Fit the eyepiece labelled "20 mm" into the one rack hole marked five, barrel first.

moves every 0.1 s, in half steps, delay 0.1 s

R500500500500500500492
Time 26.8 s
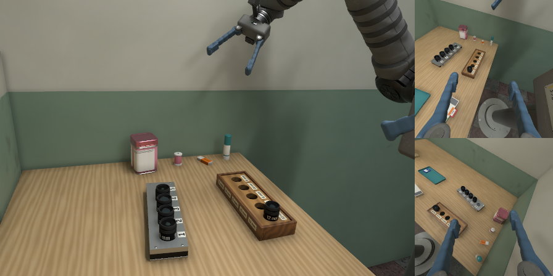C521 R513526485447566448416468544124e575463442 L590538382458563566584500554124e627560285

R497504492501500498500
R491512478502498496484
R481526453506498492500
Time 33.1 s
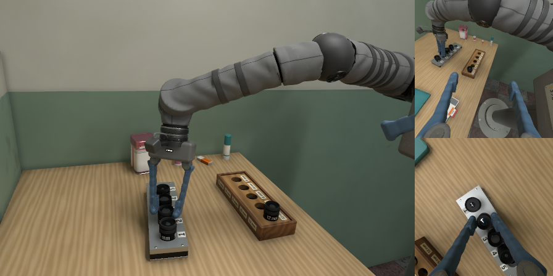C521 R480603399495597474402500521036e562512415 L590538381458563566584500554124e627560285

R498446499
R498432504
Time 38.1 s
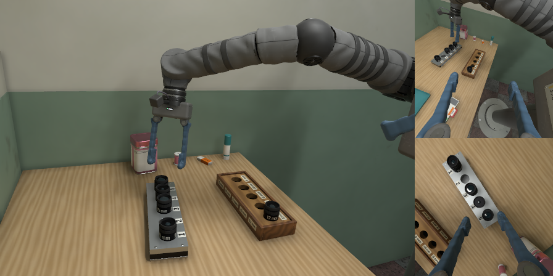C521 R478586437494596474402499520095e558500426 L590538381458563566584500554124e627560285

R536450504501500498527
R521472502
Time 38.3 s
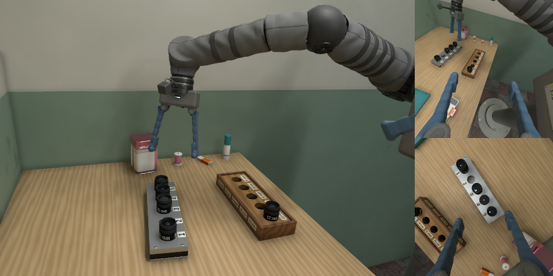C521 R481580438494596474402499520124e561495425 L590538382458563566584500554124e627560285

hold
hold
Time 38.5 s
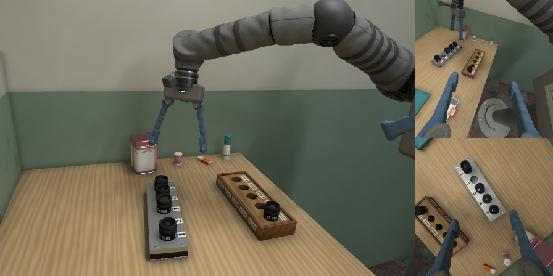C521 R483578438494596474402499520124e562494424 L590538381458563566584500554124e627560285

hold
hold
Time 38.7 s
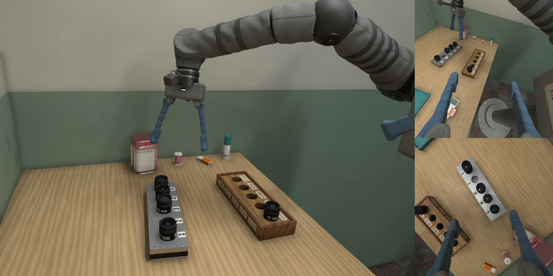C521 R483578438494597475402499520124e562494424 L590538382458563566584500554124e627560285

hold
hold
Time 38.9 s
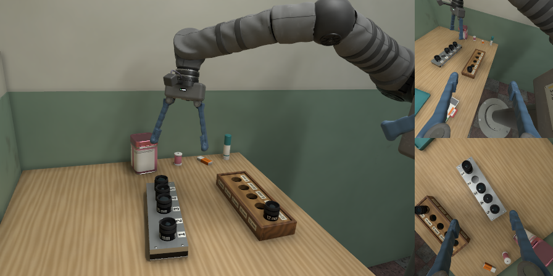C521 R483578438494597475402499520124e562494424 L590538382458563566584500554124e627560285

hold
hold
